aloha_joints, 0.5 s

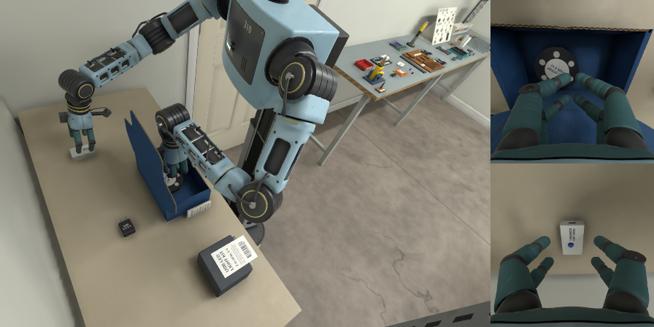R joints 44 19 -57 63 41 -73 -65, 564 -144 66, 17 3 -99, -18 98 0, 61, tips 19 -39 131, 19 39 131, -19 38 131, -19 -38 131. L joints 21 31 -61 118 34 -100 -10, 311 83 110, -1 0 -100, -23 97 0, 5, tips 19 12 130, 19 -9 129, -19 -10 129, -19 10 129. Torso joints 840. Base. Camera 441 594 811, -40 -52 -75, -90 39 21
[0.372, 0.535, -1.060, 2.064, 0.595, -1.747, -0.180, 0.04, 0.019, 0.012, 0.130, 0.019, -0.009, 0.129, -0.019, -0.010, 0.129, -0.019, 0.010, 0.129, 0.771, 0.327, -0.993, 1.098, 0.721, -1.271, -1.134, 0.55, 0.019, -0.039, 0.131, 0.019, 0.039, 0.131, -0.019, 0.038, 0.131, -0.019, -0.038, 0.131, 0.840, 0.000, 0.000, 0.000]

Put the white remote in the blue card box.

[0.380, 0.864, -1.077, 2.278, 0.738, -1.530, -0.729, 0.41, 0.019, 0.035, 0.131, 0.019, -0.035, 0.131, -0.019, -0.035, 0.131, -0.019, 0.035, 0.131, 0.770, 0.327, -0.993, 1.098, 0.721, -1.270, -1.134, 0.56, 0.019, -0.039, 0.131, 0.019, 0.039, 0.131, -0.019, 0.039, 0.131, -0.019, -0.039, 0.131, 0.840, 0.000, 0.000, 0.000]
